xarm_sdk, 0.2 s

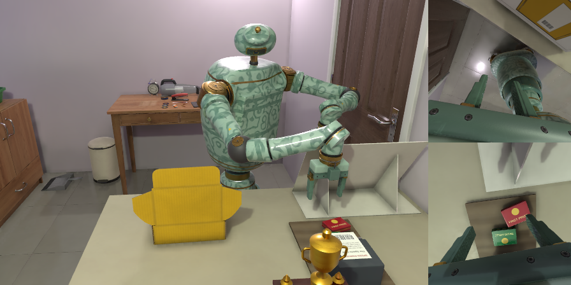R 578 -212 912, -5 3 -100, 58 81 -1, 92. L 378 99 889, -15 1 -99, -40 -92 5, 44. Base. Camera 1044 -1150 1490, -67 64 -37, 69 72 -2
right.set_servo_cartesian([578.3, -212.4, 912.2, -179.6, -3.2, 144.4])
right.set_gripper_position(713)
left.set_servo_cartesian([378.0, 98.9, 889.5, 176.8, 7.9, -23.9])
left.set_gripper_position(337)
base.move(0.0, 0.0, 0.0)

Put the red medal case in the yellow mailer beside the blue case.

right.set_servo_cartesian([612.5, -196.1, 909.6, -179.9, -2.7, 153.4])
left.set_servo_cartesian([377.9, 99.0, 889.5, 176.8, 7.9, -23.9])
base.move(0.1, 0.1, 0.0)
